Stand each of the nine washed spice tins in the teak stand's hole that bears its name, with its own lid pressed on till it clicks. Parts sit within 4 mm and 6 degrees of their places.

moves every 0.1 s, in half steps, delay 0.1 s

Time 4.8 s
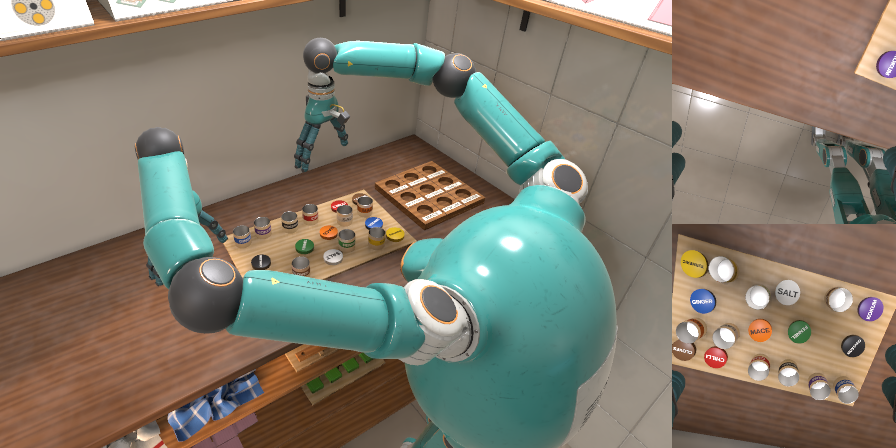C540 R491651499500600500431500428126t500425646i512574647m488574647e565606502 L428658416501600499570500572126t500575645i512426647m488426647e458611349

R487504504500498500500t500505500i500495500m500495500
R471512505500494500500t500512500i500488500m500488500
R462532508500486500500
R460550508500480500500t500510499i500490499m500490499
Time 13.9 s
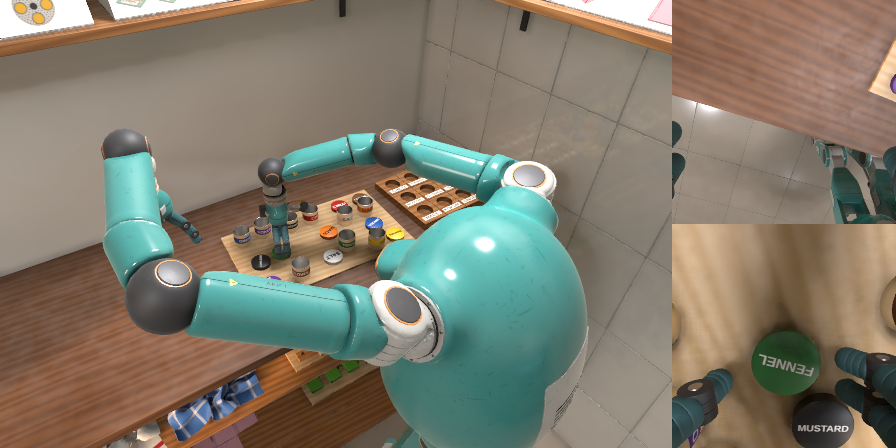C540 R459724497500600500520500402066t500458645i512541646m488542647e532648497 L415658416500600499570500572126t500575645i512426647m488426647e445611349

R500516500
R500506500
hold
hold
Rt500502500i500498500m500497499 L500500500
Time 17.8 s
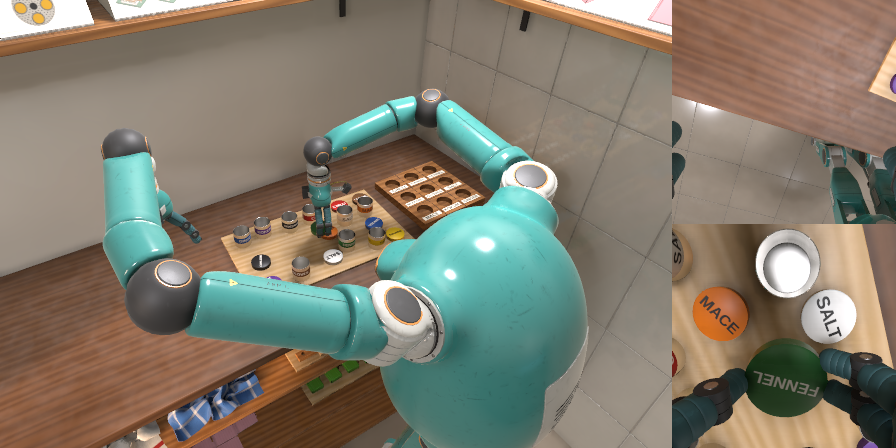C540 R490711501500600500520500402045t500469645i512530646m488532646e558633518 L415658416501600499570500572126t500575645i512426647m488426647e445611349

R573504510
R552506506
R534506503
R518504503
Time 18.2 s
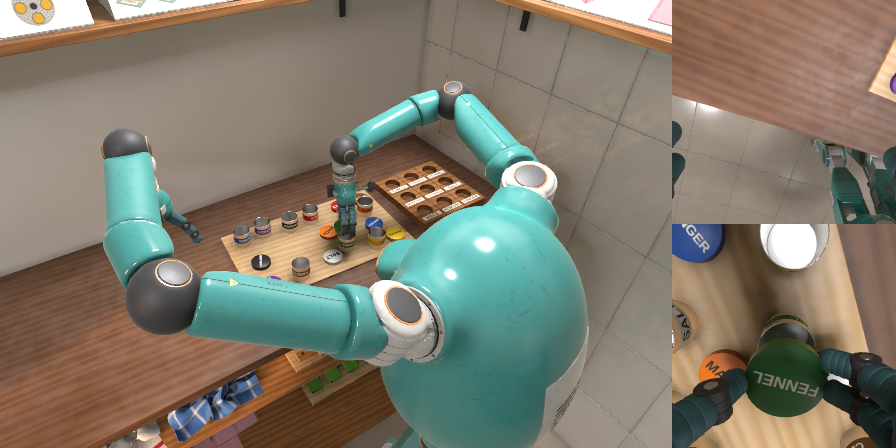C540 R505712502500600500520500402045t500469645i512530646m488532646e572631524 L415658416501600499570500572126t500575645i512426647m488426647e445611349

hold
R500500500
hold
R498502498
R498512498
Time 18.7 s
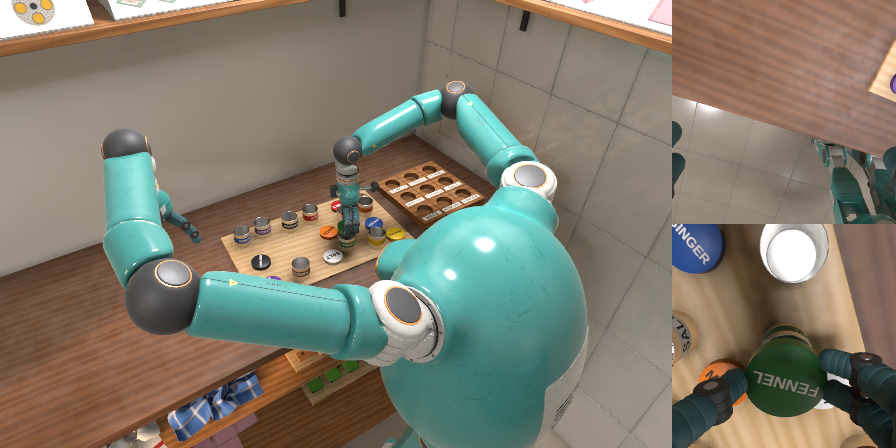C540 R506712503500600500520500402045t500469645i512530646m488532646e574631525 L415658416500600499570500572126t500575645i512426647m488426647e445611349

R500522498
R500522500
R500520500
R500518500
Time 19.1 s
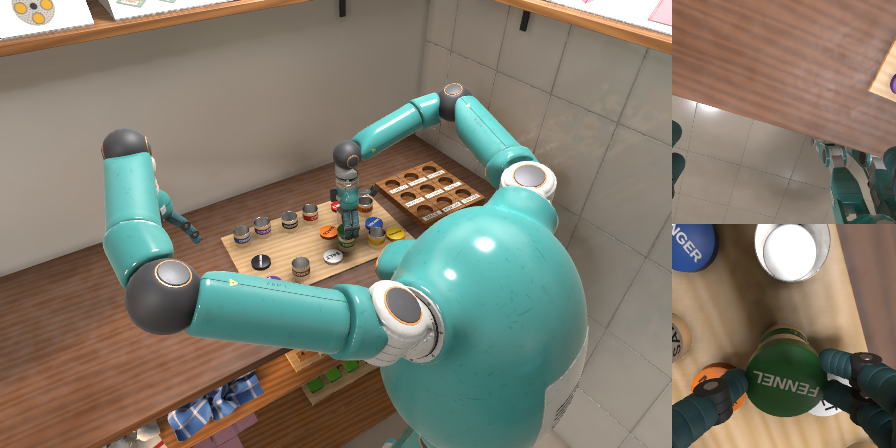C540 R506716502500600500520500402045t500469645i512530646m488532646e573633525 L415658416500600499570500572126t500575645i512426647m488426647e445611349

R500518500
R500518500
R500520500
R500518500
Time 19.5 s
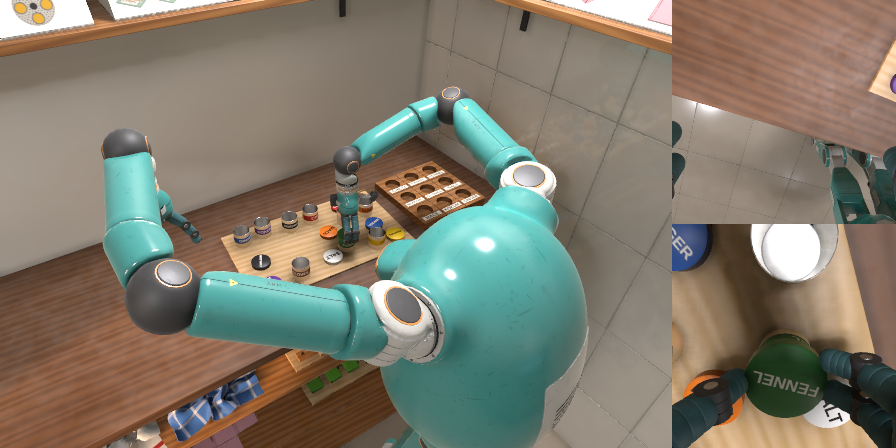C540 R506719502500600500520500402045t500469645i512530646m488532646e573635525 L415658416500600499570500572126t500575645i512426647m488426647e445611349

R500520500
hold
hold
hold
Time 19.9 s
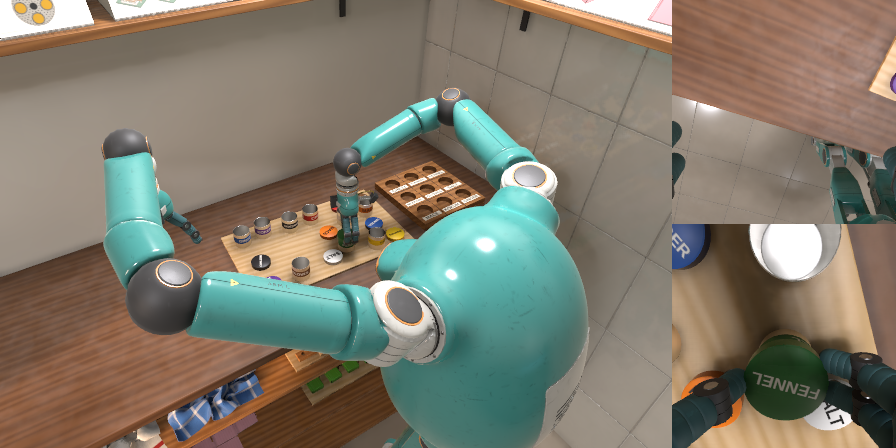C540 R506720502500600500520500402045t500469645i512530646m488532646e573636525 L415658416501600499570500572126t500575645i512426647m488426647e445611349

hold
R502500502
R505482505
R514462516e522470501
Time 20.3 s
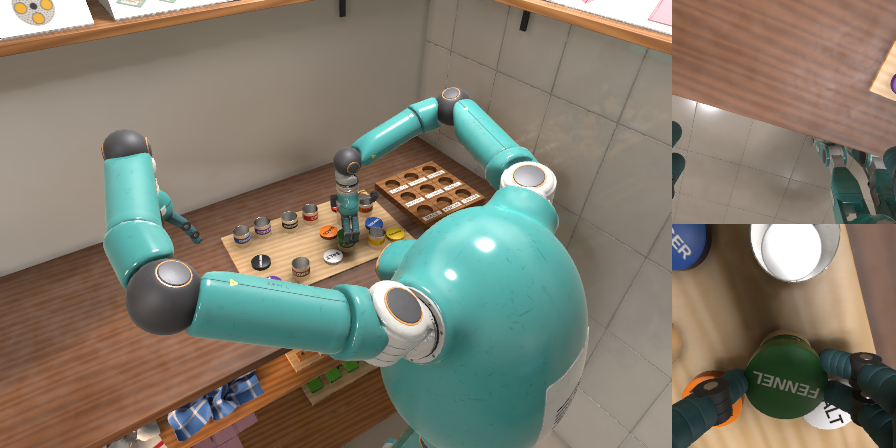C540 R506719502500600499520499402045t500469645i512530646m488532646e573635525 L415658416501600499570500572126t500575645i512426647m488426647e445611349

R525444532
R544444552
R556456568500498500500
R561470576
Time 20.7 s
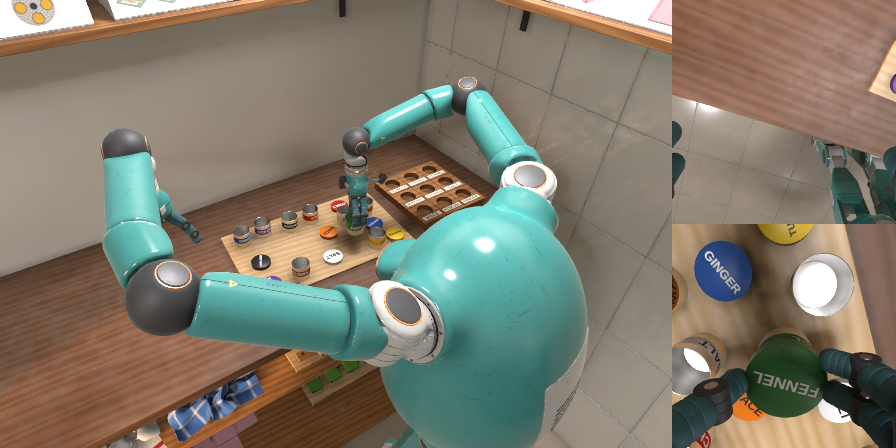C540 R514709511500600500520500402045t500469645i512530646m488532646e582629526 L415658416500600499570500572126t500575645i512426647m488426647e445611348

R564482579
R566490581
R564494579
R566498581
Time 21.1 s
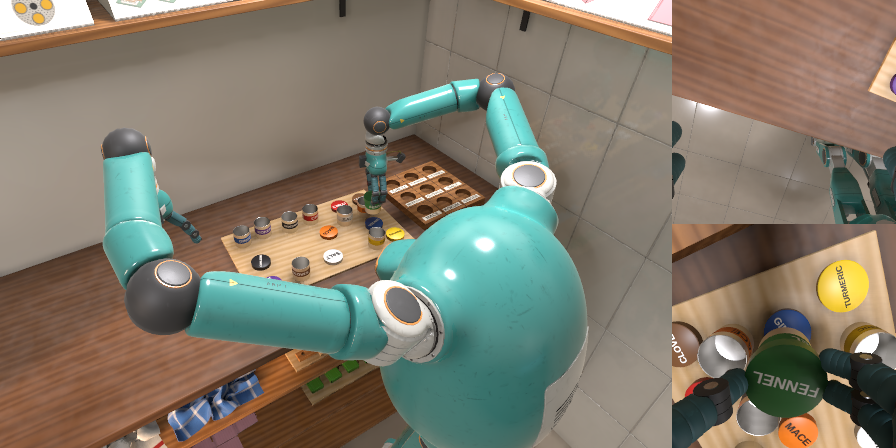C540 R528705529500600500521500402045t500469645i512530646m488532646e599628528 L415658416500600499570500572126t500575645i512426647m488426647e445611349

R566500581e554498494
R564502581e546498493
R564500581e542502492
R566500581500500500500e535504493
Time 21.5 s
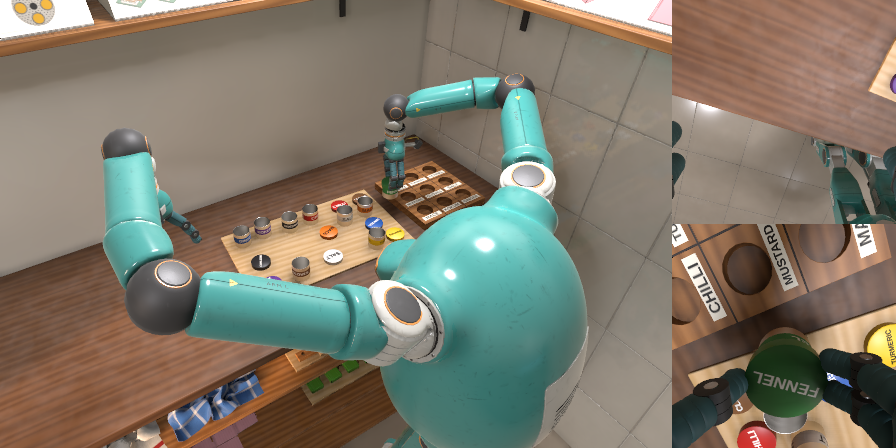C540 R542705547500600500521500402045t500469645i512530646m488532646e611628527 L415658416500600499570500572126t500575645i512426647m488426647e445611349

R566500581
R566502581
R564500581
R564502581
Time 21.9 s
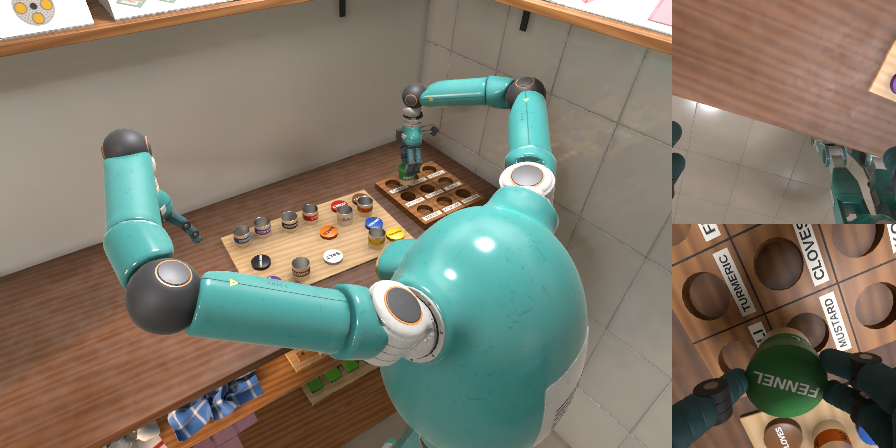C540 R557705566500600500521500402045t500469645i512530646m488532646e618629525 L415658416500600499570500572126t500575645i512426647m488426647e445611349

R564502581
R564506581
R562512579
R554518567
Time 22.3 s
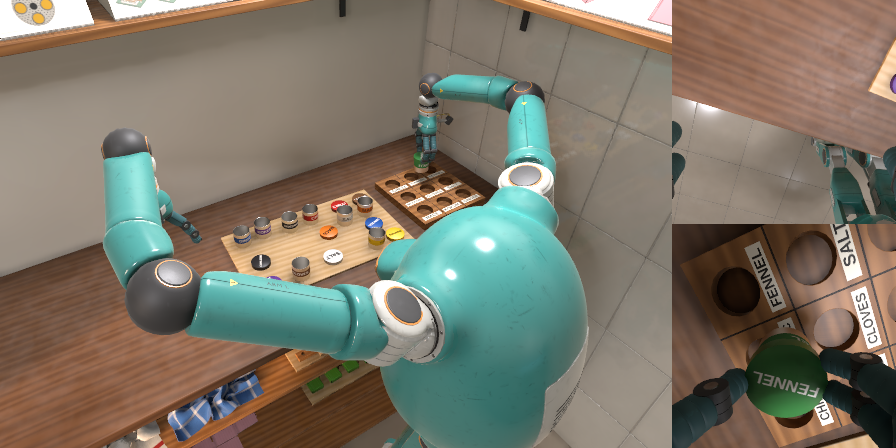C540 R572706584500600500520500402045t500469645i512530646m488532646e618633526 L415658416500600499570500572126t500575645i512426647m488426647e445611349

R544522556
R529524537502500500500
R515522521
R507514509
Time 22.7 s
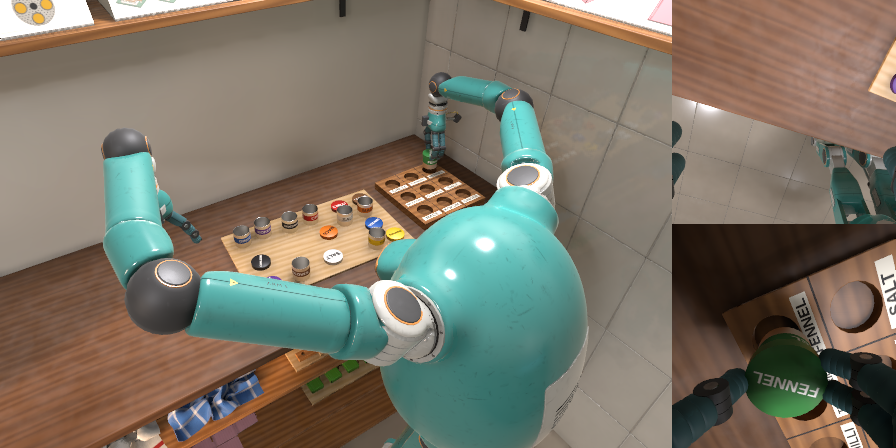C540 R580711594500600500521500402045t500469645i512530646m488532646e613638528 L415658416500600499570500572126t500575645i512426647m488426647e445611349

hold
hold
hold
R499510504
R501520506
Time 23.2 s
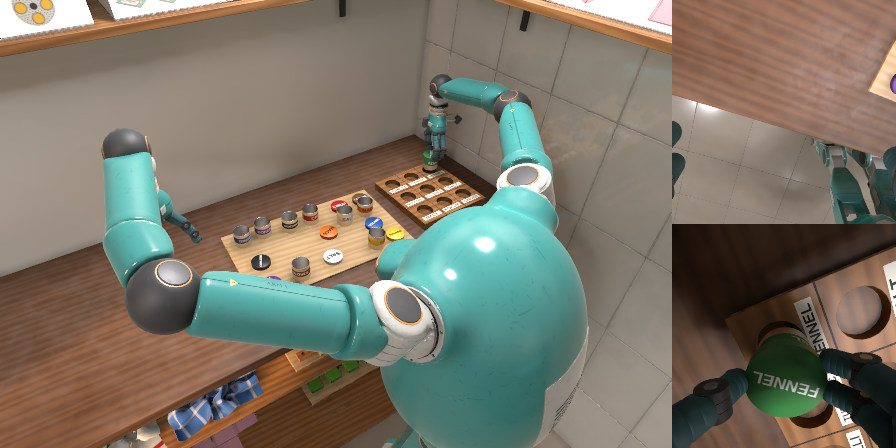C540 R581712595500600500521500402045t500469645i512530646m488532646e612640528 L415658416500600499570500572126t500575645i512426647m488426647e445611349

R499524504
R500524502
R500522500
R500518500
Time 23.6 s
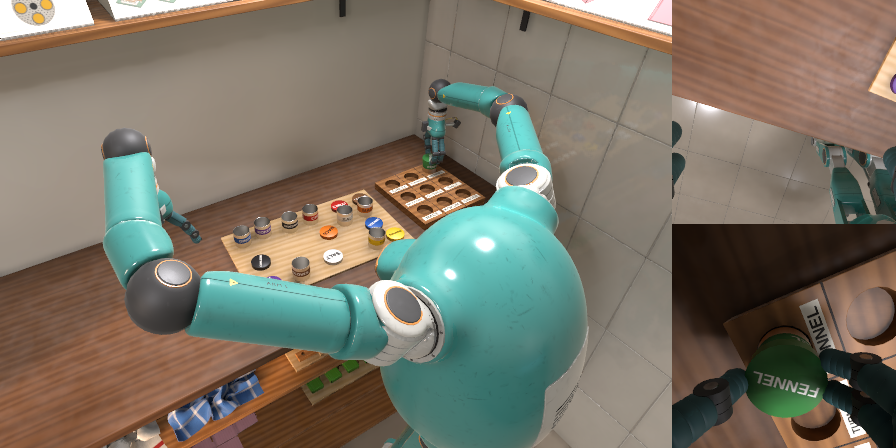C540 R581717596500600500521500402045t500469645i512530646m488532646e611642529 L415658416500600499570500572126t500575645i512426647m488426647e445611349

R500514500
R500512500
hold
hold
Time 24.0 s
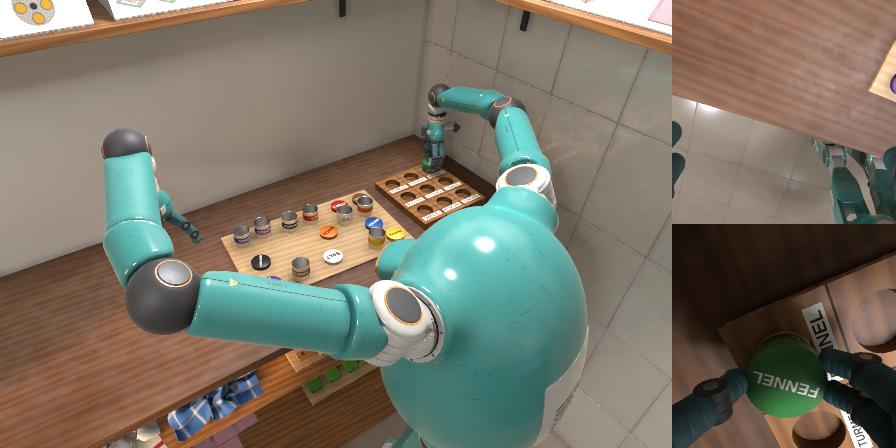C540 R581720596500600500521500402045t500469645i512530646m488532646e610644529 L415658416500600499570500572126t500575645i512426647m488426647e445611349

Rt500517495i500487497m500486497
R500500500t500506499i500496499m500495499
Rt500499500i500501500m500501500
R498496500t500498500i500502500m500502500
R495486495t500497500i500503500m500503500
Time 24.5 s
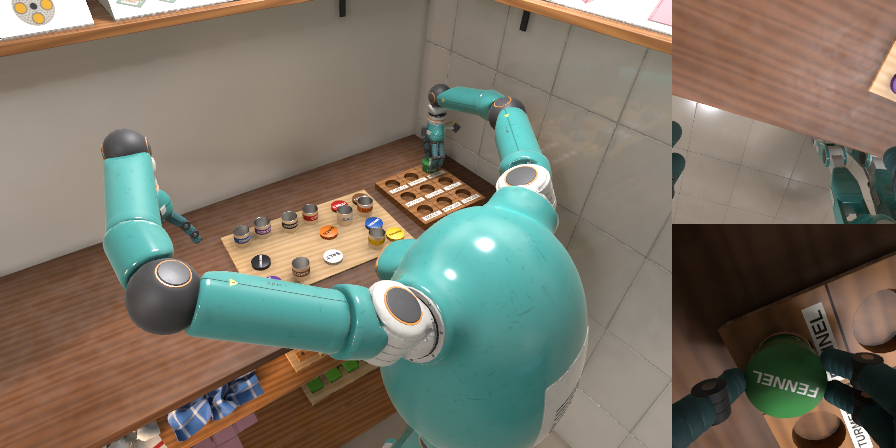C540 R581720596500600500521500402048t500467645i512532646m488533646e610644529 L415658416501600499570500572126t500575645i512426647m488426647e445611349

R490478486t500497500i500504500m500504500e509476497
R478478470t500491500i500509500m500508500e517468495
R461480451t500493500m500506500
R448486435m500504501
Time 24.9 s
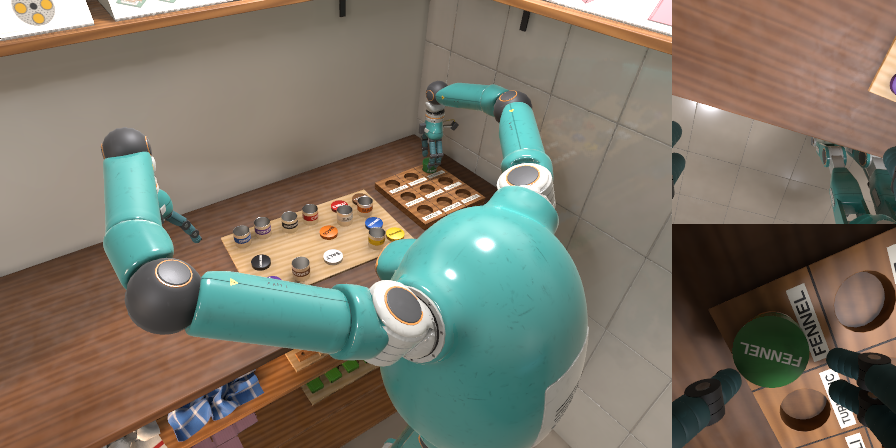C540 R577716591500600501521500402059t500461645i512537646m488539646e613640528 L415658416500600499570500572126t500575645i512426647m488426647e445611349

R441488426
R438494421t500499501
R434496419
R434498419
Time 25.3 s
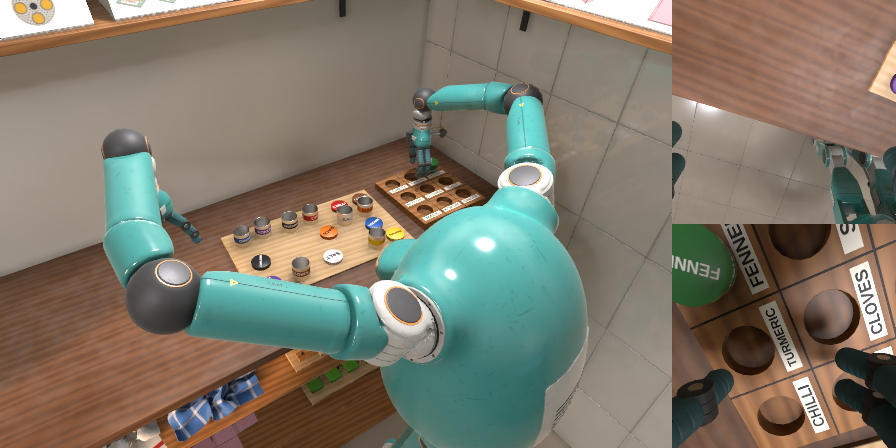C540 R563714574500600501521501402066t500458645i512541646m488541647e617634526 L415658416501600499570500572126t500575645i512426647m488426647e445611349

R436500421
R436500421498500500500e477488502
R436500421
R436500419
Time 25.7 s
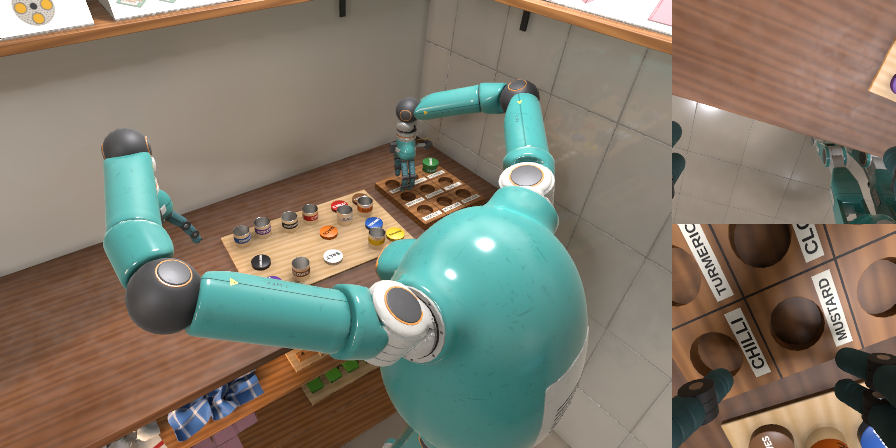C540 R549713557500600500520500402066t500458646i512541646m488541647e615632527 L415658416500600499570500572126t500575645i512426647m488426647e445611349

R438502421
R436500421500500500500
R434500421
R436500421
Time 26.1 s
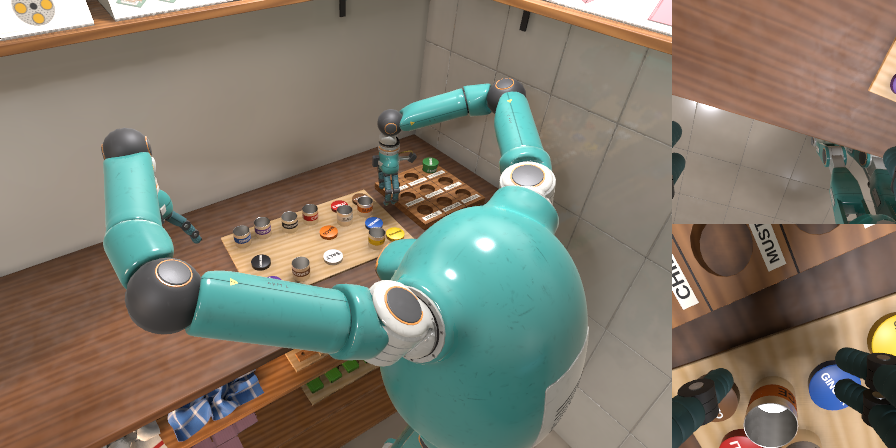C540 R535713539500600501520501402066t500458646i512541646m488541647e607631528 L415658416500600499570500572126t500575645i512426647m488426647e445611349

R436500421e437494500
R434500419
R434500419
R436500421
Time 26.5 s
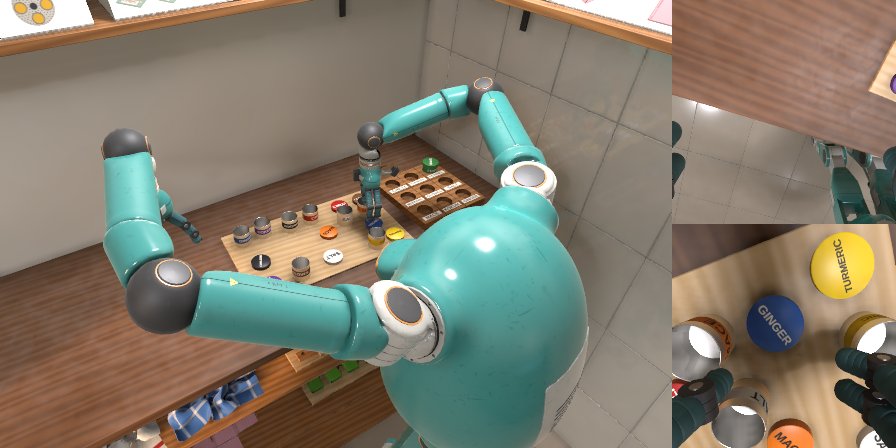C540 R520713521500600500520500402066t500458646i512541646m488541647e593630528 L415658416500600499570500572126t500575645i512426647m488426647e445611349

R436500421
R434500419
R437502423e421500477
R444504432
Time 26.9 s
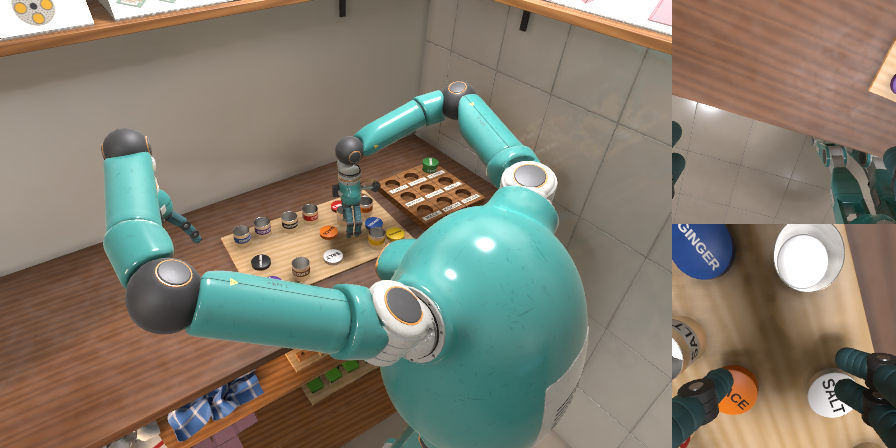C540 R506713503500600500520500402066t500458646i512541646m488541647e576632525 L415658416500600499570500572126t500575645i512426647m488426647e445611349

R455502442500500500500
R466502456
R478504472
R490504488
